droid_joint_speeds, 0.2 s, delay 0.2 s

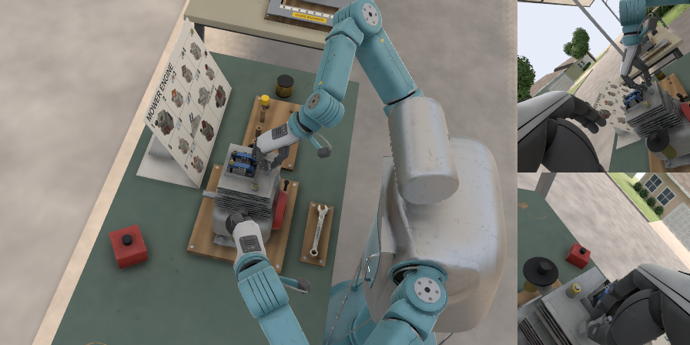R joints 148 33 -105 125 89 -72 83, 457 -77 1032, 0 -1 -100, 98 18 0, 3, tips 14 37 124, 22 55 125, 4 55 124. L joints 107 65 -55 105 123 -72 -20, 479 211 1127, 13 -32 -94, -35 87 -34, 82, tips 15 2 125, 21 -96 126, 4 -96 125. Torso joints 186. Base. Camera 459 779 2169, 1 -59 -81, -99 -14 9

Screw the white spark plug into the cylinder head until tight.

[0.06, -0.78, -0.21, -0.75, 0.80, -0.80, 1.55, 1.00, 0.000, 0.000, 0.000, 0.000, 0.000, 0.000, 0.000, 0.000, 0.000, 0.00, 0.00, 0.00, 0.00, 0.00, 0.00, 0.00, 0.14, 0.000, 0.000, 0.000, 0.000, 0.000, 0.000, 0.000, 0.000, 0.000, 0.001, 0.000, 0.000, 0.00]
